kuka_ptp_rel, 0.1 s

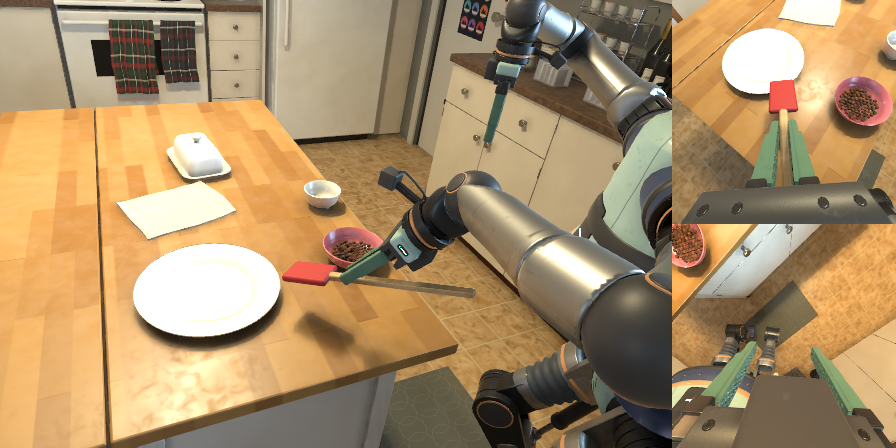R joints 117 54 -86 119 -63 104 -111, 332 -211 1083, 0 0 -100, 0 -100 0, 80. L joints 120 65 -122 132 -121 62 72, 462 239 973, 62 -5 -78, -8 -100 0, 13. Torso joints 317. Camera 309 796 1427, 27 -80 -54, -92 -37 9

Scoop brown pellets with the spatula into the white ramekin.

L: PTP_REL {A1 0.26, A2 0.12, A3 0.36, A4 -1.93, A5 4.38, A6 -2.07, A7 -7.13}
L: GRIP(0.0)
